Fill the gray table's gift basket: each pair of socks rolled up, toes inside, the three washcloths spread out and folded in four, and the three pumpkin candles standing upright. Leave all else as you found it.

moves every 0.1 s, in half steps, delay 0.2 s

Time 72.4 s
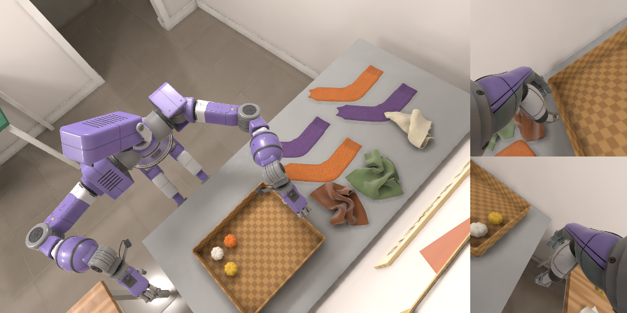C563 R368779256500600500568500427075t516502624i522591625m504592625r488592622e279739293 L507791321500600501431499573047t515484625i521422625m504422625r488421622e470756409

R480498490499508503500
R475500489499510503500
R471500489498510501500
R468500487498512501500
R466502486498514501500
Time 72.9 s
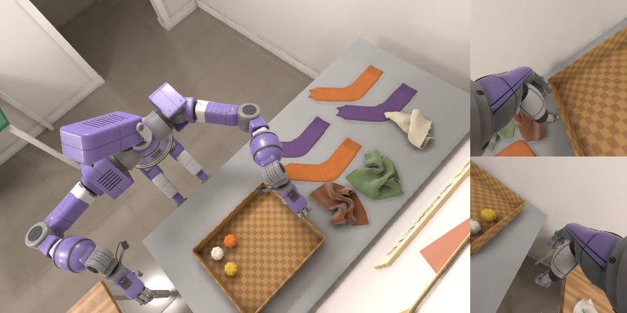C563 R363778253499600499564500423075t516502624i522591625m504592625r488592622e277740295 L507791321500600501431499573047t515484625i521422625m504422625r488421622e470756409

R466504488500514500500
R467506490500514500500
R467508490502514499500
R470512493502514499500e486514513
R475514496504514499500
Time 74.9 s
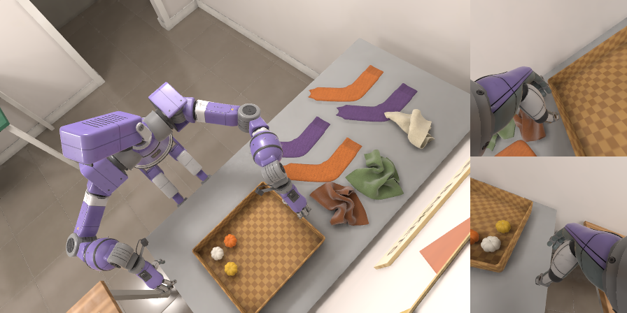C563 R381792266514597518554508416075t516502624i522591625m504592625r488592622e293774291 L507791321500600501431499573047t515484625i521422625m504422625r488421622e470756409

R586474566493476498500e580482475
R582472569492476501500e581476477
R577474571490476501500e578470480
R572476575488474502500e579466484
R565478579488474502500e576464489
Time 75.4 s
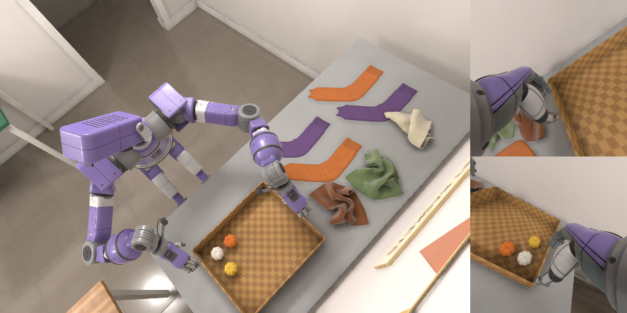C563 R405786283512598516571503430075t516502624i522591625m504592625r488592622e314771284 L507791321500600501431499573047t515484625i521422625m504422625r488421622e470756409

R559482581491474503500e576460493
R551488582491474503500e569462498
R543492578491476503500e566464503
R536494574491478505500e561466505
R528498564491480505500e553466505
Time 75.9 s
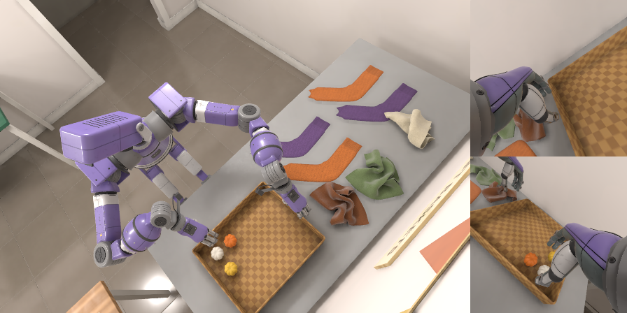C563 R421781303506600508585500448075t516502624i522591625m504592625r488592622e334762281 L507791321500600501431499573047t515484625i521422625m504422625r488421622e470756409

R520500552493484504500e540472506
R513502540495488504500e529478505
R509500527496492501500e521484506
R505502515498494501500e512492504
hold
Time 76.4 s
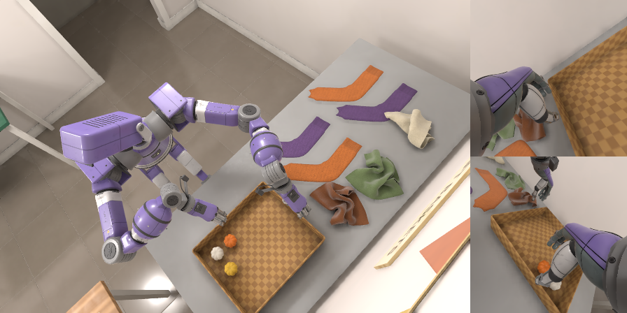C563 R428781319501600501593500462075t516502624i522591625m504592625r488592622e347754283 L507791321500600501431499573047t515484625i521422625m504422625r488421622e470756409

R501500502
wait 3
B500501500
B500502500
B501505501
B501507502
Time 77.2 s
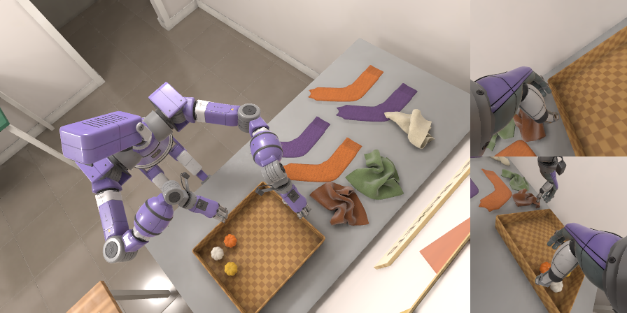C563 R429781321500600500594500465075t516502624i522591625m504592625r488592622e349753284 L507791321500600501431499573047t515484625i521422625m504422625r488421622e470756410

B502509502
B502511502
B502514502
B502516503
B503518503
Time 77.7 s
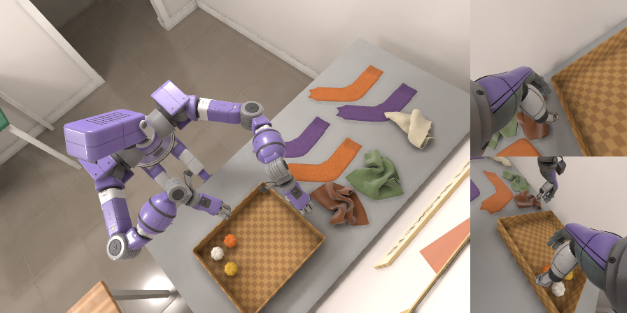C563 R432781323500600500594500465075t516502624i522591625m504592625r488592622e352753286 L511791324500600501431499572047t515484625i521422625m504422625r488421622e473756412

B503519504
B503521504
B503524505
B504526505
B504527505
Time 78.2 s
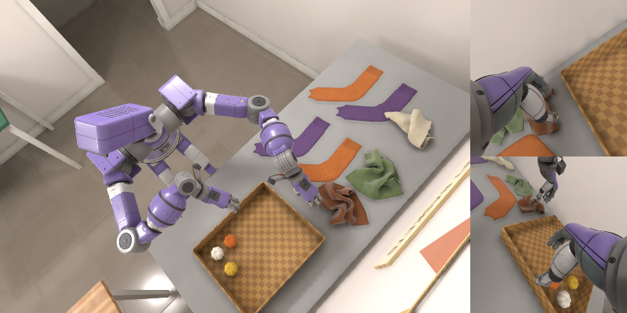C563 R441781330500600500594500466075t516502624i522591625m504592625r488592622e362753291 L519791331500600501430499572047t515484625i521422625m504422625r488421622e481756419

B505528505
B505530506
B505532506
B505534506
B505535506
